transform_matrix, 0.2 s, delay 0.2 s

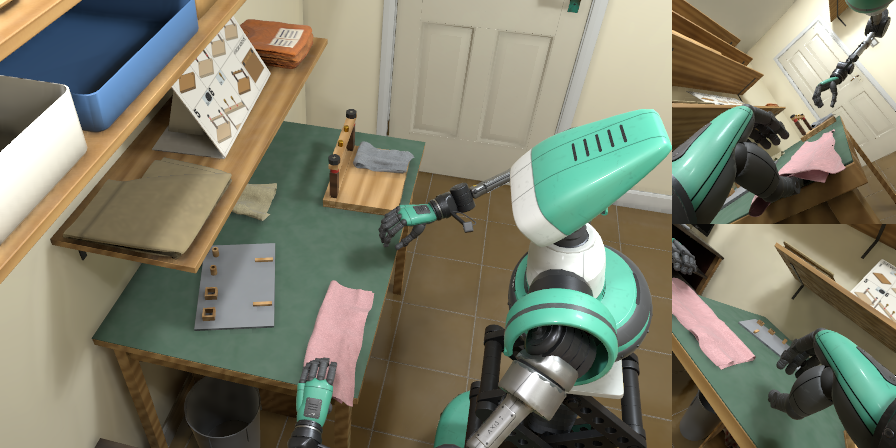R 440 -226 94, 49 31 -81, 69 44 58, 29, tips 15 25 124, 21 69 125, 4 69 125, -12 70 122, -27 71 109. L 500 194 40, 6 -86 -51, -3 51 -86, 51, tips 15 -13 124, 21 -79 125, 4 -79 125, -12 -80 121, -28 -82 109. Base. Camera 273 1002 1286, 19 -71 -67, -97 -26 0
right matrix: -0.538 0.688 0.487 0.440 0.843 0.436 0.315 -0.226 0.004 0.580 -0.815 0.094; gripper: 0.029; thumb: 0.015 0.025 0.124; index: 0.021 0.069 0.125; middle: 0.004 0.069 0.125; ring: -0.012 0.070 0.122; little: -0.027 0.071 0.109
left matrix: -0.998 -0.031 0.057 0.500 -0.065 0.511 -0.857 0.194 -0.002 -0.859 -0.511 0.040; gripper: 0.051; thumb: 0.015 -0.013 0.124; index: 0.021 -0.079 0.125; middle: 0.004 -0.079 0.125; ring: -0.012 -0.080 0.121; little: -0.028 -0.082 0.109
base: 0.000 0.000 0.000

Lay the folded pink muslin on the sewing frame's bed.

right thumb: 0.015 0.024 0.124; middle: 0.004 0.070 0.125
left matrix: -0.998 -0.030 0.057 0.500 -0.065 0.508 -0.859 0.192 -0.003 -0.861 -0.509 0.042; gripper: 0.040; thumb: 0.015 -0.020 0.124; index: 0.021 -0.074 0.125; middle: 0.004 -0.074 0.125; ring: -0.012 -0.075 0.121; little: -0.028 -0.076 0.109
